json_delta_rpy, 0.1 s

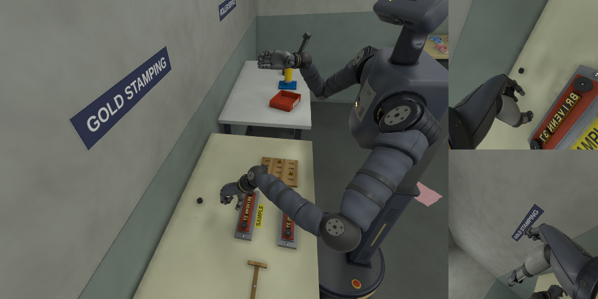R 433 -82 1397, 5 98 17, 98 -9 20, 96, tips 15 -12 123, 21 106 124, 4 106 125, -13 107 122, -28 104 102. L 569 256 924, 7 24 -97, -94 33 1, 25, tips 15 -19 124, 15 -75 125, 7 -44 75, -10 -40 66, -21 -39 60. Base. Camera 396 820 1726, 23 -73 -65, -97 -23 -9

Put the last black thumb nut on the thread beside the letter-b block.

{"left": {"position": {"x": 23.0, "y": -6.5, "z": 0.1}, "rotation": {"roll": 1.6, "pitch": -0.5, "yaw": -2.0}}}
